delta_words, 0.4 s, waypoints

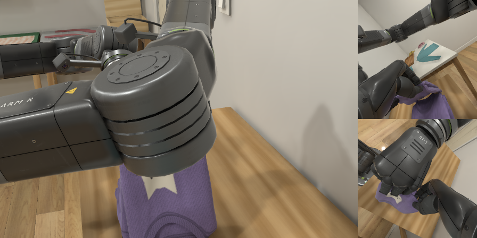R -2 311 694, 11 91 -40, -23 41 88, 2, tips 15 41 124, 20 60 125, 3 55 127, -13 51 122, -28 52 110. L -101 313 670, 10 91 -40, -22 41 89, 1, tips 13 -32 125, 17 -48 124, 4 -49 126, -12 -47 122, -27 -49 110. Base. Camera 489, -2 37 93, 100 5 0

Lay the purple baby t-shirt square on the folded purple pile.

R left 20 down 53 away 82 tipnear 11 tipright 3 close 2t502521491i500490497m501490496r500500500l500500500 L left 21 down 54 away 82 tipnear 11 tipright 3 close 1t505474491i502512495m501507496r500500500l500499500 B500500500
